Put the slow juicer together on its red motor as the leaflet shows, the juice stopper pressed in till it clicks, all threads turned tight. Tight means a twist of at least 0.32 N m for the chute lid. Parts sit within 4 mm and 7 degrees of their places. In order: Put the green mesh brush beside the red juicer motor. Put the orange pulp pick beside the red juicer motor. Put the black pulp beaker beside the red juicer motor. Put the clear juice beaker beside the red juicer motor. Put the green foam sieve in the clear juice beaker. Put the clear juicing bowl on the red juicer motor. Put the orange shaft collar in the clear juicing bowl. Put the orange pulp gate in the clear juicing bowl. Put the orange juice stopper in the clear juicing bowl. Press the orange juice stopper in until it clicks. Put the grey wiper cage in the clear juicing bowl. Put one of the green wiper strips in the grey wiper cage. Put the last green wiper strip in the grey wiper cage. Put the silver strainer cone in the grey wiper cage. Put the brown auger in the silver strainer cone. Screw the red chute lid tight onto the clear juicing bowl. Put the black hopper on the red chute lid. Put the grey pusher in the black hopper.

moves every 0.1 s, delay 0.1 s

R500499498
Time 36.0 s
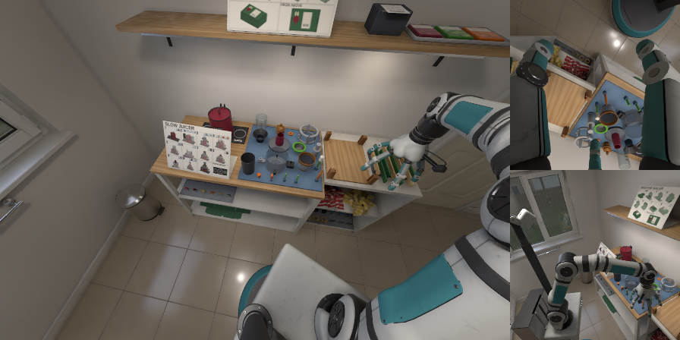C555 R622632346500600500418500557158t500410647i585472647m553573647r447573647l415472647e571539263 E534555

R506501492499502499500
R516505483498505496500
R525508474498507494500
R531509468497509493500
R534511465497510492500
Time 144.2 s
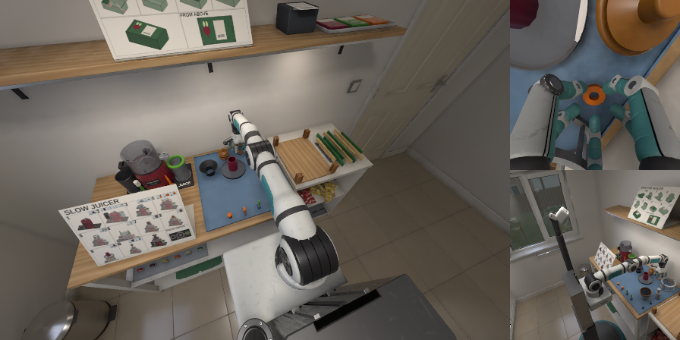C552 R471706454500600500517500598045t500469646i529490646m518525647r483524647l472491646e503619360 E480552

hold
R502506499
R502512499
R502510498
hold
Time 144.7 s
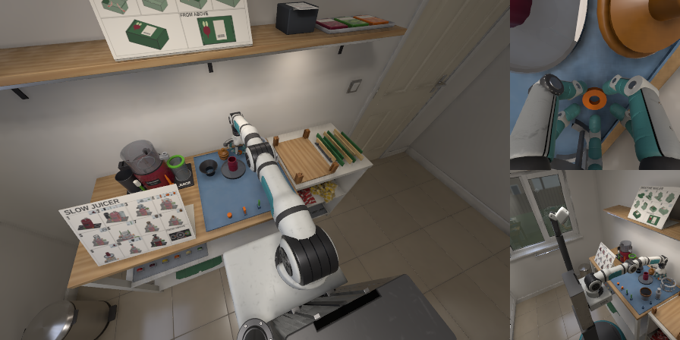C552 R471710454500600500517500598045t500469646i529490646m518525647r483524647l472491646e503622360 E480552

hold
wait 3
Rt500503500i497501500m498497500r502497500l502501500
Rt500506500i494502500m496494500r504494500l506502500
Rt500509500i491503500m494491500r506492500l509503500
Rt500511500i489504500m493490500r507491500l511503500
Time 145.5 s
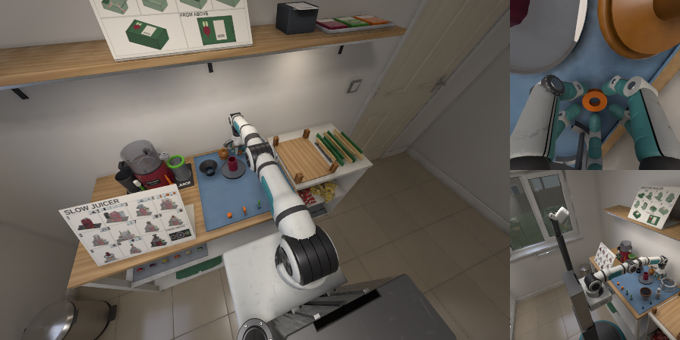C552 R471710454500600500517500598040t500472646i527491646m516523647r484522647l473492646e503622360 E480552

Rt500510500i490503500m496495500r503495500l510503500
Rt500500499i498501499m498498498r501498499l502500499
Rt500502498i495502496m495494495r504495496l506502496
Rt500501497i495502495m495494495r504495495l506501495
R501499498t500506498i492503497m494492497r506493497l509502497
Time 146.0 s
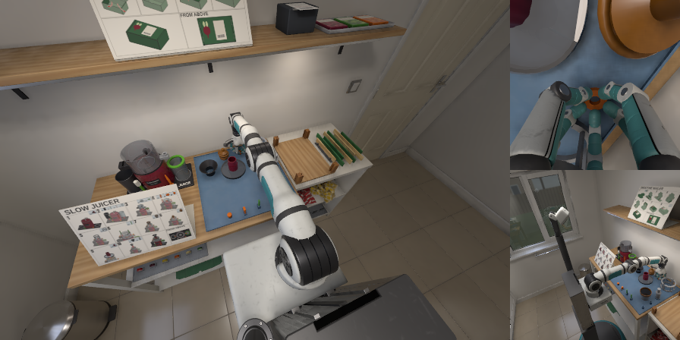C552 R471709454500600500517500598023t500480646i519494646m511515646r489515646l481494646e502622360 E480552

R501495498
R501490498
R502486497
R503482494l508503496
R505477489501500500500t500501500r503496497
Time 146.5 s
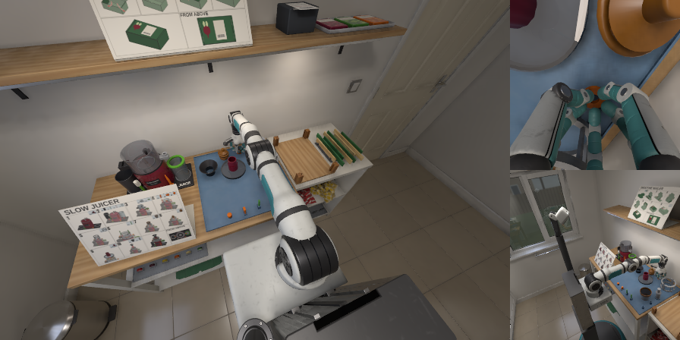C552 R471706454500600500517500598015t500485644i519494647m510512646r491512646l481493648e503617360 E480552

R506473486502501499500r501498499
R505480489
R503492495500500500500
hold
hold
